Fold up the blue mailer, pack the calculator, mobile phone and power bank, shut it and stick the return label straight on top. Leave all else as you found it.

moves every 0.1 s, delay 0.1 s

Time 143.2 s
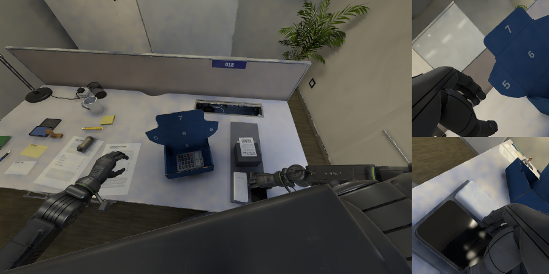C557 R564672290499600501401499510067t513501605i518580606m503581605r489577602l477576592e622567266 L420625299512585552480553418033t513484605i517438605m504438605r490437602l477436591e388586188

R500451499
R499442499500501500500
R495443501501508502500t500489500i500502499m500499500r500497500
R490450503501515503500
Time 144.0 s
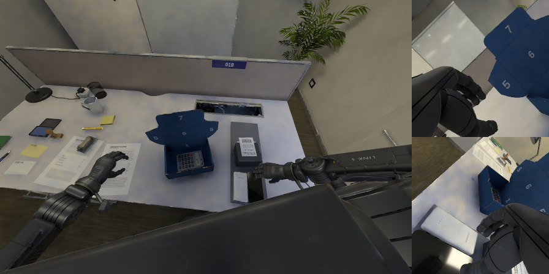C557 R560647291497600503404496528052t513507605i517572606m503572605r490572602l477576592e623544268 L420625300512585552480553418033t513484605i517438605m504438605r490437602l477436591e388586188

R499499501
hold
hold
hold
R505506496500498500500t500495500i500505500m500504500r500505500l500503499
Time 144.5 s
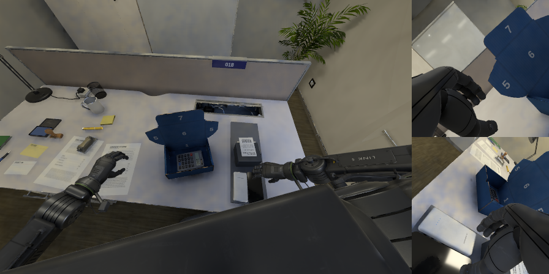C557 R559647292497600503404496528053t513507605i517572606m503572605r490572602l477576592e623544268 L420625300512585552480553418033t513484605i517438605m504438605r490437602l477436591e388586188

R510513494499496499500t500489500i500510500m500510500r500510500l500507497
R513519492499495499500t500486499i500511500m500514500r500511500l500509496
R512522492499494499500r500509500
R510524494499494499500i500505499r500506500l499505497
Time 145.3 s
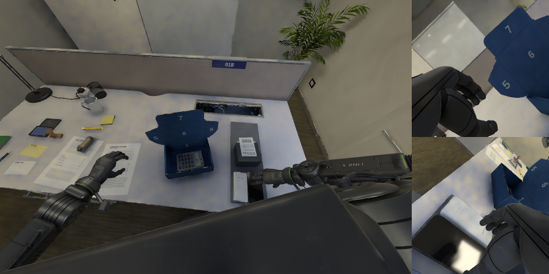C557 R564660289499600501401499517081t513492604i518586605m503587605r490587602l477583588e623555268 L420625300512585552480553418033t513484605i517438605m504438605r490437602l477436591e388586188

R500526499500495499500
R500518499500496499500
hold
hold
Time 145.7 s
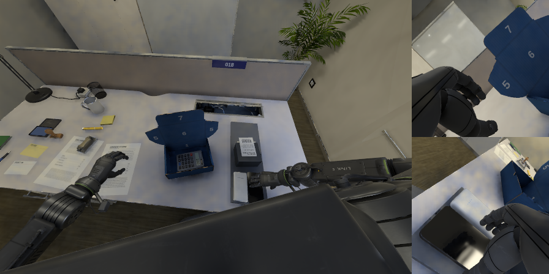C557 R564667289500600500401500512081t513492604i518586605m503587605r490587602l477583588e622561269 L420625300512585552480553418033t513484605i517438605m504438605r490437602l477436591e388586188

hold
hold
R500506500500499500500
R500512500
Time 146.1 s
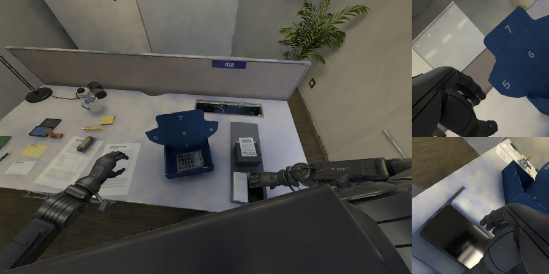C557 R565668289500600500401500512081t513492604i518586605m503587605r490587602l477583588e622562269 L420625300512585552480553418033t513484605i517438605m504438605r490437602l477436591e388586188

R500515500
R500513500
R497508500
R494504500
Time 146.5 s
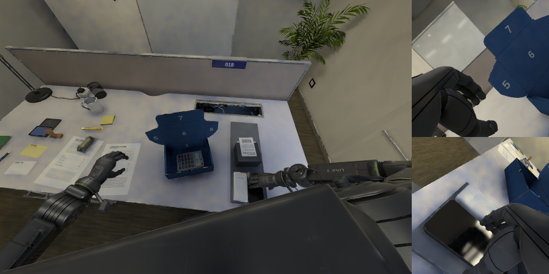C557 R564672289500600500401500511081t513492604i518586605m503587605r490587602l477583588e621566269 L420625300512585552480553418033t513484605i517438605m504438605r490437602l477436591e388586188

R491501500
R490500500
R490500501
R491501501
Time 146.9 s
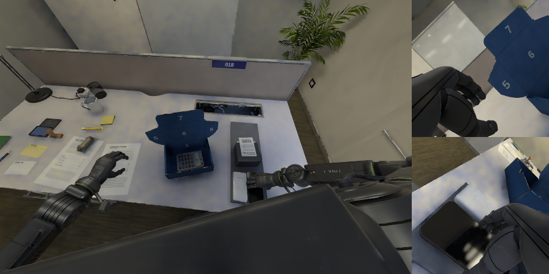C557 R561672290500600500401500511080t513492604i518585605m503585605r490586602l477583588e621567270 L420625300512585552480553418033t513484605i517438605m504438605r490437602l477436591e388586188

R494503500i500502500
R498505500
R500507499m500503500
R501508499i500502499m500504500
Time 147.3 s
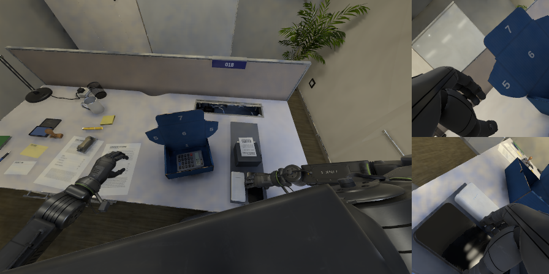C557 R560674290500600500401500511081t513492604i517586605m503584605r490587602l477583588e620569270 L420625300512585552480553418033t513484605i517438605m504438605r490437602l477436591e388586188

hold
Ri500501500
Rt500508501i500495501m500496500r500495500l500495502
Rt500513501i500489501m500489500r500489500
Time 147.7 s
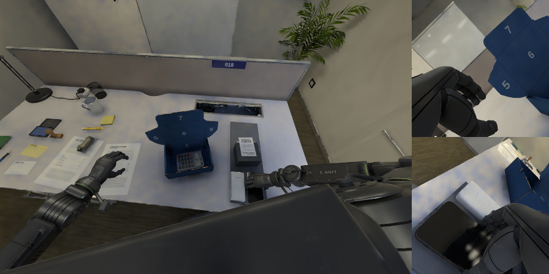C557 R560674290499600500401499512079t513493604i517586605m503583606r490586602l477582589e620570270 L420625300512585552480553418033t513484605i517438605m504438605r490437602l477436591e388586188

Rt500513500i500488500m500489500r500488500l500495502
Rt499500500i500493500m500499500r500495500l500498501
Rt500512502i500500501m500498501r499500500l499502499
Rt500525501i500494502m500496500r500498500
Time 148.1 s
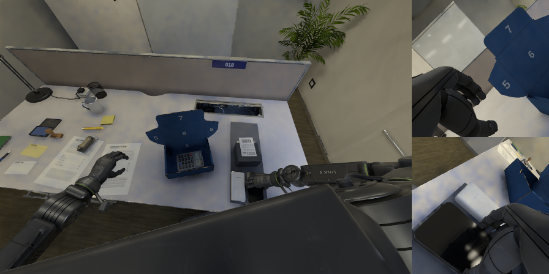C557 R559674290498600501401498511070t512496604i517579606m503579605r490578602l477575592e620570270 L420625300512585552480553418033t513484605i517438605m504438605r490437602l477436591e389586188

Rt502536498i500489501m500493500
Rt502532498i500486501m501491500r500496500
Rm501490500
Rt501530498i500485501
Rr500495501
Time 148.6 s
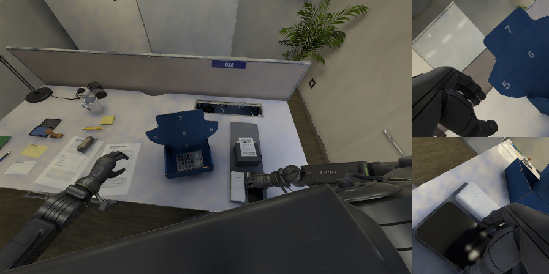C557 R560674290499600501401499511068t513500605i518580606m503581605r489579602l477575592e620570270 L420625300512585552480553418033t513484605i517438605m504438605r490437602l477436591e388586188

R503504499
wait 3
R504503499
R506503499
R508503499
R510503498t500523499i499489501m500492500r501497500l500502499
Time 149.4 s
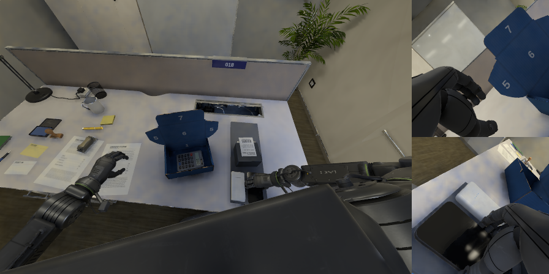C557 R560674290499600501401499511068t513501605i518581606m503581605r489580602l477576591e621570270 L420625300512585552480553418033t513484605i517438605m504438605r490437602l477436591e389586188

R510503498t500507501i500496501m500497500r500499500l500501500
R508504498t500499500i500499500m500499500r500499500
R506505499t500497500i500500501m500499500r500500501
Rt500497500i500500501m500500501r500500501l500502499
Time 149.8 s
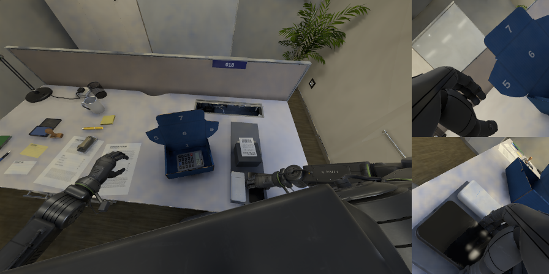C557 R562675290499600500401499511071t513500605i518584605m503584605r490583602l477576591e621569269 L420625300512585552480553418033t513484605i517438605m504438605r490437602l477436591e389586188

Rm500499500
R504504499t500499499i500502499r500499500l500498501
Rt500500499i499500500m500498500r500499500l499504499
Rt501512501i500493502m500495501r500497500
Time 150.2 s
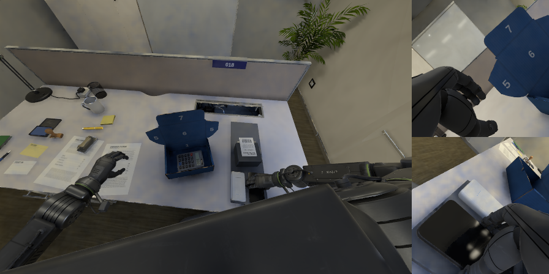C557 R562675290500600500401500511072t512501605i518586605m503585605r490585602l477577591e621569270 L420625300512585552480553418033t513484605i517438605m504438605r490437602l477436591e389586188

Rt501524500i500487503m500491501r500495501
Rt502529499i500484503m500489501l500502499
Rr500494501
Rt502528497l500501500
hold
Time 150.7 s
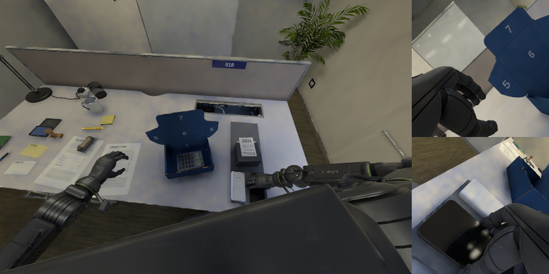C557 R563675290500600500401500511068t512503606i518584606m503584605r489584602l477579590e621569270 L420625300512585552480553418033t513484605i517438605m504438605r490437602l477436591e389586188

hold
R501501499
R501498499
R501494499
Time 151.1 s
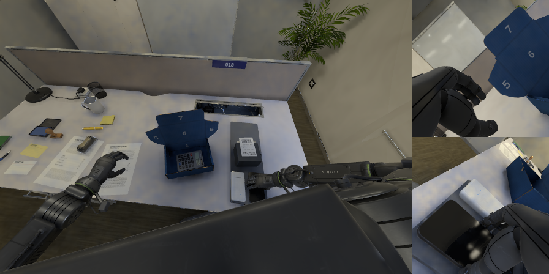C557 R563675289500600500401500511068t513504605i518584606m503584605r489584602l477580590e621569269 L420625300512585552480553418033t513484605i517438605m504438605r490437602l477436591e389586188

R501490499
R500486500
R500485500
R500488499t499527497i499484502m501490500
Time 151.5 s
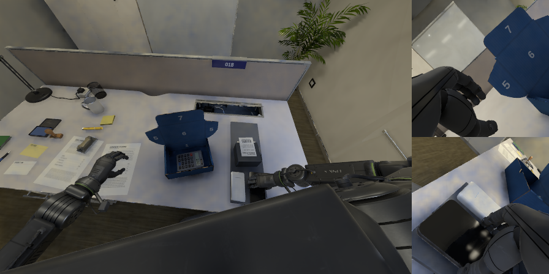C557 R563671289500600500401500511068t514503606i518584606m503583605r489583602l477580590e621566269 L420625300512585552480553418033t513484605i517438605m504438605r490437602l477436591e388586188

hold
hold
hold
hold
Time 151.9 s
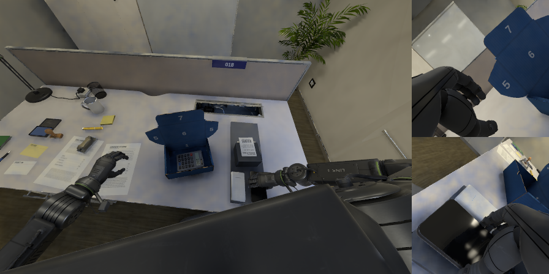C557 R563669289500600500401500511068t513503605i517583606m503583605r489583602l477580590e622564269 L420625300512585552480553418033t513484605i517438605m504438605r490437602l477436591e388586188

hold
Rt499529497i500486502r501496501
R499499500
hold
R499500500
hold
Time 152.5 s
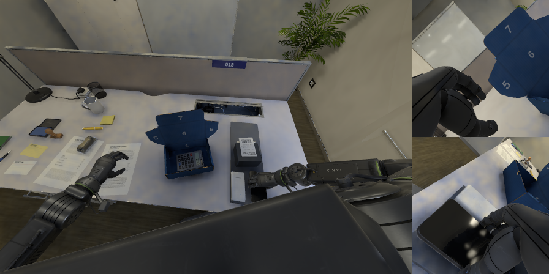C557 R562669289500600500401500511068t512503605i517583606m504583605r490583602l477580590e622564269 L420625300512585552480553418033t513484605i517438605m504438605r490437602l477436591e388586188

hold
hold
R500488499
R500477499500501500500
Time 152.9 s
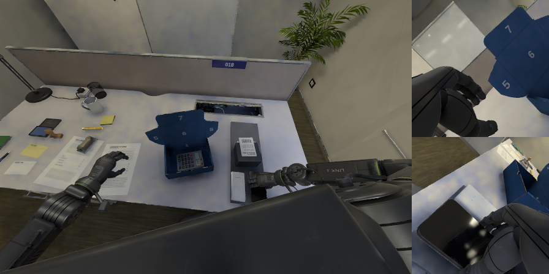C557 R562669289500600500401500511068t512503605i518583606m504583605r490583603l477580590e622564269 L420625300512585552480553418033t513484605i517438605m504438605r490437602l477436591e388586188

R500464499501507501500
R499456500502515502500
R496452501503521503500
R490453503503523504500
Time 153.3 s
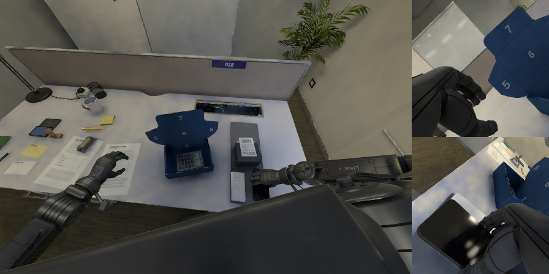C557 R562656290499600502403498524068t512503605i518583606m504583605r490583603l477580590e623552267 L420625300512585552480553418033t513484605i517438605m504438605r490437602l477436591e388586188

R479464508503523504500
R467477513503523504500
R459489517503524504500
R456497519503524503500
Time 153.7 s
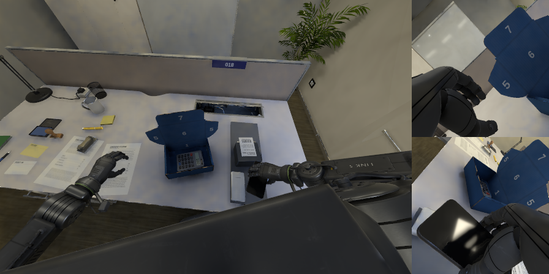C557 R553647294495600506413493549068t512503605i518583606m504583605r490583603l477580590e623549268 L420625300512585552480553418033t513484605i517438605m504438605r490437602l477436591e388586188

R455500519503524504500
R455501518502523504500
R454500519503523504500e485562507
R453500520503523504500e478565510
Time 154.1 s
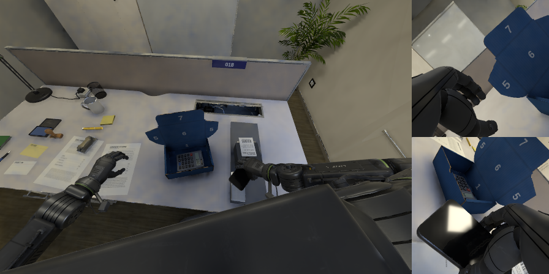C557 R539647300494599511430488570068t512503605i518583606m504583605r490583603l477580590e621567269 L420625300512585552480553418033t513484605i517438605m504438605r490437602l477436591e388586188

R453500520503524504500t501529497r500497500
R453500519503524504500
R453500519504524503500
R453500520504523503500r500496501
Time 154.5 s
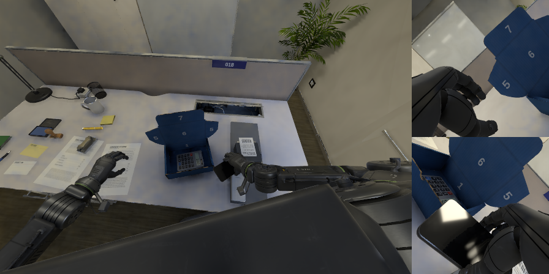C557 R523648307493599515452483586068t512503605i518583606m504583605r490583602l477580590e611589272 L420625299512585551480553418033t513484605i517438605m504438605r490437602l477436591e389586188

R453500520503520503500
R453500520503515503500e446548511
R453500520502509502500
R453500520
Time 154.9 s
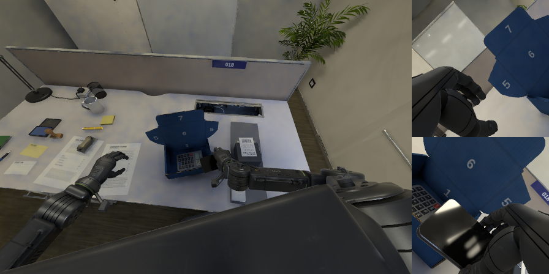C557 R508648314494598519470480593068t512503605i518583606m504583605r490583603l477580590e594606275 L420625300512585551480553418033t513484605i517438605m504438605r490437602l477436591e389586188

R454500520
R454500520
R454500519
R454501518
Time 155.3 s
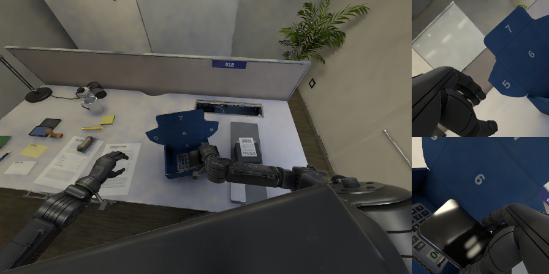C557 R493649321494598520471480593068t512503605i518583606m504583605r490583603l477580590e578614280 L420625299512585551480553418033t513484605i517438605m504438605r490437602l477436591e389586188

R453504512t502529497m499491499
R455507507e453514499
R468506502e465511494
hold
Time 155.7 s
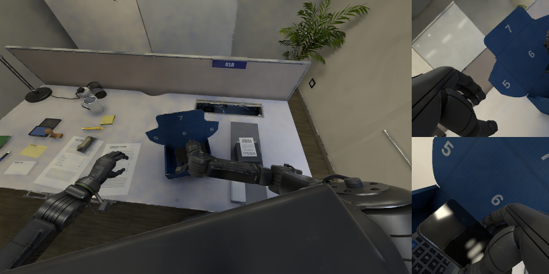C557 R478651324494598520471480593068t513503605i517583606m503583605r489583603l477580590e563618281 L420625299512585551480553418033t513484605i517438605m504438605r490437602l477436591e389586188

hold
R500499499
hold
hold
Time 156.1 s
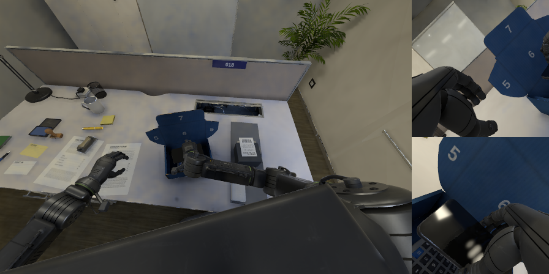C557 R476651324494598520471479593068t513503605i517583606m503583605r489583603l477580590e561619280 L420625299512585552480553418033t513484605i517438605m504438605r490437602l477436591e389586188

hold
Rt499529497m501491500r501497500
R502499499
hold
hold
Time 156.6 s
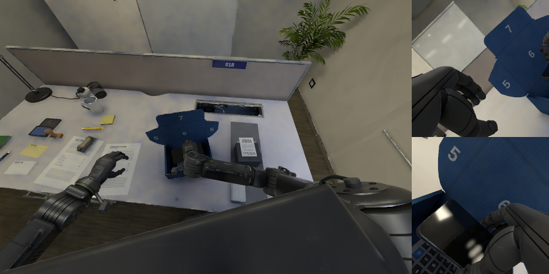C557 R477651324494598520471479593068t512503605i517583606m503583605r490583602l477580590e562619280 L420625299512585552480553418033t513484605i517438605m504438605r490437602l477436591e389586188

hold
R500511502495503497500e489506492
R500524503490506494500e478508489
R499534504485509492500
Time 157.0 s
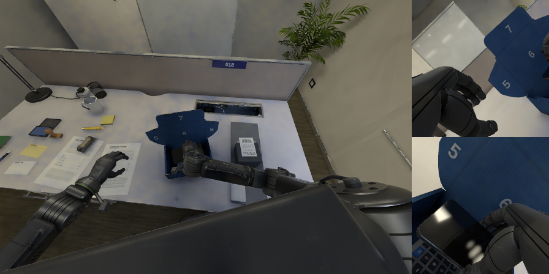C557 R477654325497599516473484595068t512503605i517583606m503583605r490583602l477580590e559620278 L420625299512585552480553418033t513484605i517438605m504438605r490437602l477436591e389586188

R499536504485509491500
R499533503489507494500
R500527502
R501521500498501499500
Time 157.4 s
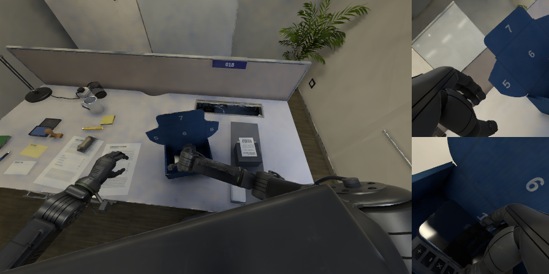C557 R477666326506600502480499598068t512503605i517583606m503583605r490583602l477580590e551621277 L420625299512585551480553418033t513484605i517438605m504438605r490437602l477436591e389586188

R501516499
R501513499
R501510499
R501508499
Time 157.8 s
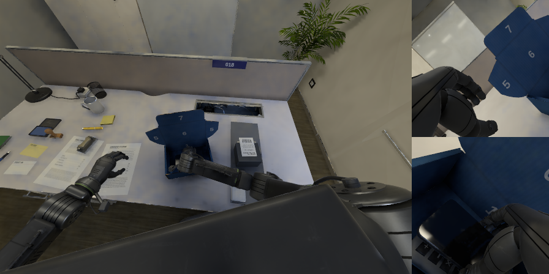C557 R476671326506600501480500598068t512503605i517583606m503583605r490583602l477580590e550621276 L420625299512585552480553418033t513484605i517438605m504438605r490437602l477436591e389586188

R501506499t501522499i500490502m500493500
Rt500507500i500497501m500498500r500499500
Rt500499500i500501500m500501500r500501500
R501502500m500501500r500501500l500501499
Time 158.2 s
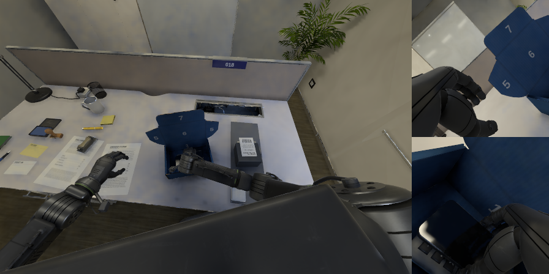C557 R476673326506600501480500598070t512502605i518585606m503584605r490584602l477580590e550621276 L420625300512585552480553418033t513484605i517438605m504438605r490437602l477436591e389586188

Rt500498500i500501500m500502500r500502500l500502499
Rt500498500i500502499m500502500r500503500l500503499
Rt500494499i500504498m500505500r500504500l500505498
Rt501492499i500506498l500504498
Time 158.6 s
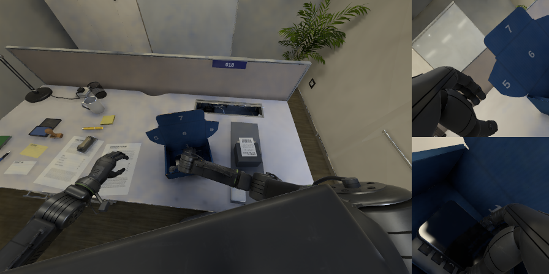C557 R476673326506600501480500598074t512499605i517585605m503586605r490587602l476584588e550621276 L420625300512585552480553418033t513484605i517438605m504438605r490437602l477436591e389586188

Rt501490498i500507497r500501500
Rt501491498i500507497m500500501l500502499
R502500499t501493497i500503498
Ri500501500
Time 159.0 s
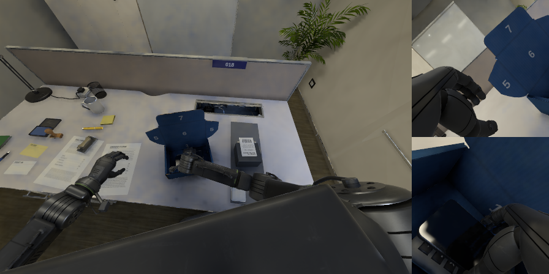C557 R476673326506600501480500598081t513488603i517590604m503589605r490589602l476587586e550621276 L420625299512585552480553418033t513484605i517438605m504438605r490437602l477436591e389586188

Rt500501500i500498501
Rt500504502m500499500
hold
Rm500498500
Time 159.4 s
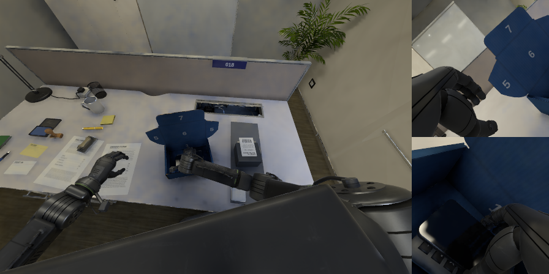C557 R476673326506600502480500598081t513490603i517588605m504589605r490588602l476587586e550621276 L420625299512585552480553418033t513484605i517438605m504438605r490437602l477436591e389586188

hold
hold
R501479498505495503500t499501500
R502459498510490506500m499498500e525497505
R504442496514486509500e535494507
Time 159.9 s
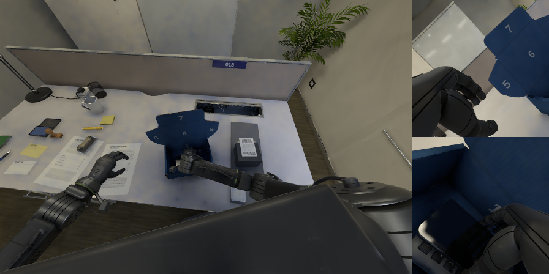C557 R477670326504600504478497597081t513491604i517588605m504588605r490588602l476587586e554621276 L420625299512585552480553418033t513484605i517438605m504438605r490437602l477436591e389586188

R509440494514485509500e540492507
R522450487509482506500m500501500e550488506
R536466480504479502500e561482504
R548482473500477499500e570475501
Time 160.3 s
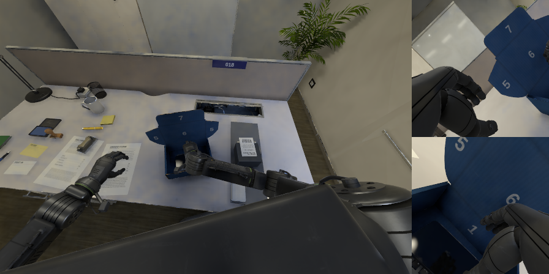C557 R480652324494598517461481590081t512491603i517588605m503587605r490588602l476587586e569618278 L420625299512585552480553418033t513484605i517438605m504438605r490437602l477436591e389586188

R554492470498476497500
R557497468497476497500
R558500468496476496500
R558501468496476496500
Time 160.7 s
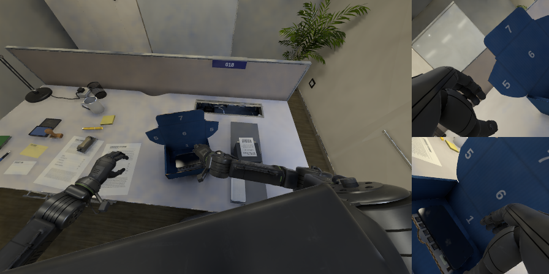C557 R497649314492599514438484577081t512491603i517588605m503588605r490588602l476587586e592606277 L420625299512585552480553418033t513484605i517438605m504438605r490437602l477436591e389586188

R558501468496475496500
R558501468496475496500
R558501468496476496500
R558501468496476496500
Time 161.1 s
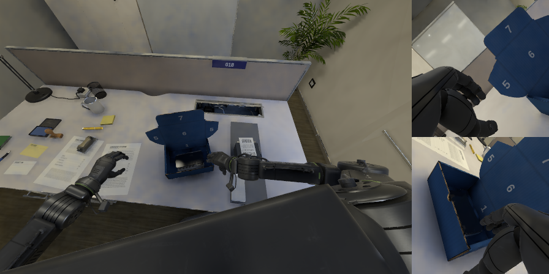C557 R515650304494599509419490558081t512491603i517588605m503588605r490588602l476587586e611587275 L420625300512585552480553418033t513484605i517438605m504438605r490437602l477436591e389586188

R557503468497476496500
R552513471497476496500
R544526476496476496500
R530541484496476496500
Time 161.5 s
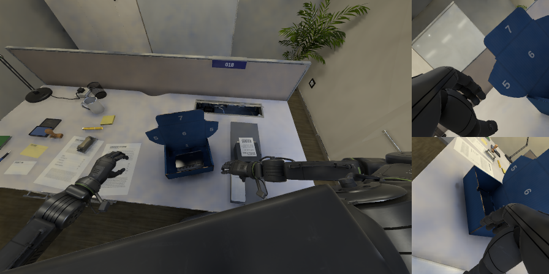C557 R533653294497600504406496533081t512491603i517588605m503588605r490588602l476587586e619570273 L420625300512585552480553418033t513484605i517438605m504438605r490437602l477436591e388586188

R516549493497478497500
R506539498498484498500
R502522500
hold
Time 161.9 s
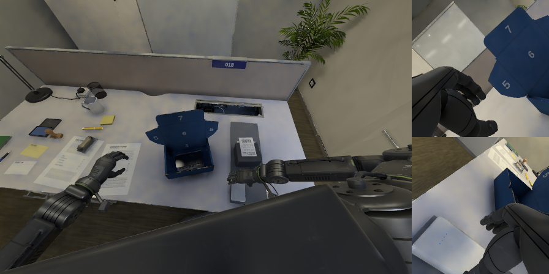C557 R539666291499600500401499512081t512491603i517588605m503588605r490588602l476587586e616574277 L420625299512585551480553418033t513484605i517438605m504438605r490437602l477436591e388586188

hold
R500500499
hold
hold
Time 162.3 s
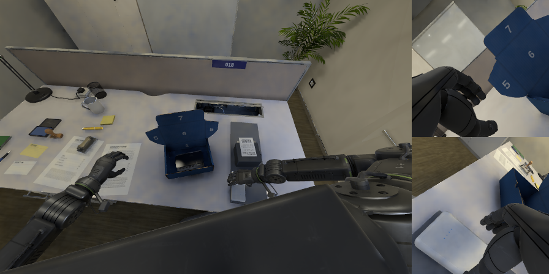C557 R539667291500600500400500510081t512491603i517588605m503588605r490588602l476587586e616575277 L420625300512585552480553418033t513484605i517438605m504438605r490437602l477436591e389586188

hold
R499500499
hold
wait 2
R500506500
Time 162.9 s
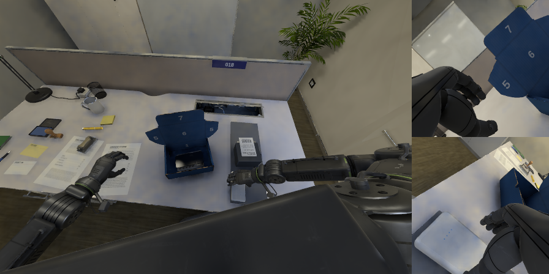C557 R539668291500600500400500510081t512491603i517588605m503588605r490588602l476587586e616575277 L420625300512585552480553418033t513484605i517438605m504438605r490437602l477436591e389586188

R501511500
R501514499
R501514499
R500512499
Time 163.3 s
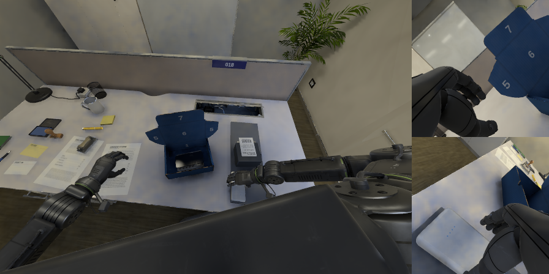C557 R539672291500600500400500510081t512491603i517588605m503588605r490588602l476587586e615577278 L420625300512585552480553418033t513484605i517438605m504438605r490437602l477436591e389586188

R500510499
R500509499
R500507499
hold
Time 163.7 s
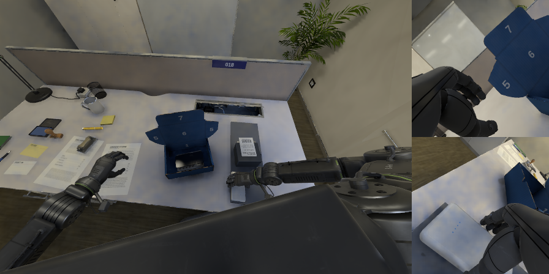C557 R539675291500600500400500510081t512491603i517588605m503588605r490588602l476587586e613579278 L420625300512585552480553418033t513484605i517438605m504438605r490437602l477436591e389586188

R500502500
hold
Rt500507501i500497501m500497500r500497500l500498501
Rt500512501i500492501m500491500r500492500l500494503
Rt500516501i500488500m500488500r500488500l500491504
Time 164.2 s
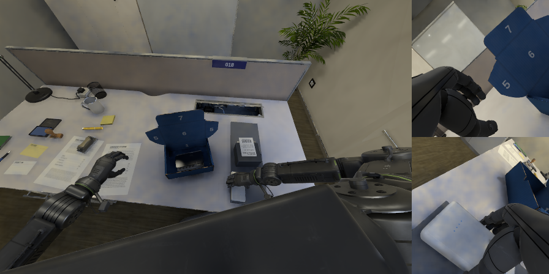C557 R539675291500600500400500510079t512493604i517584606m503585605r490585602l476585588e613580278 L420625300512585552480553418033t513484605i517438605m504438605r490437602l477436591e389586188

Rt500515501i500490500m500488500r500488500l500495502
Rt500508501i500499500m500496500r500495500l500497501
R500501499t500512501i500499501m500499500l500499501
Rt501524500i500493502m500497500r500497500
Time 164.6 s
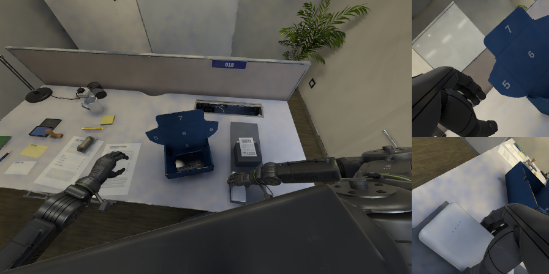C557 R539675291500600500400500510066t512499604i517578606m503577605r490577602l476579590e613580278 L420625300512585552480553418033t513484605i517438605m504438605r490437602l477436591e389586188

Rt502533498i500487501m500494500r500496500
hold
Rt502532496i500486500m501491499r500495500l500498501
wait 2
R499496499t501532496
